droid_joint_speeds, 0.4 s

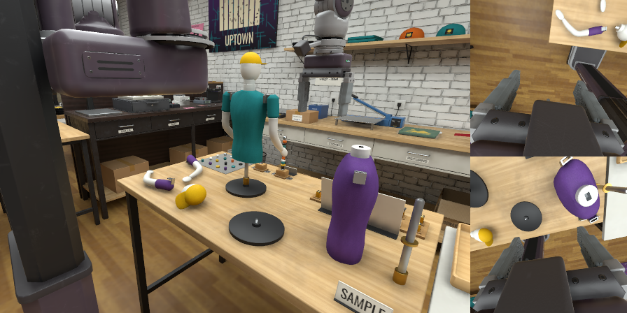R joints 14 25 23 106 0 26 -14, 408 -274 373, 0 0 -100, 0 -100 0, 94. L joints 72 17 12 110 0 41 -72, 175 532 464, 0 0 -100, 0 -100 0, 94. Torso joints 975. Base. Camera -169 -571 441, 66 69 -30, 72 -69 2

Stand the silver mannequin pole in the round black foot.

[0.03, 0.00, 0.00, 0.00, 0.01, -0.01, -0.04, 0.00, 0.00, -0.03, 0.00, 0.03, 0.00, -0.01, 0.00, 0.00, 0.000, 0.053, 0.152, 0.013]
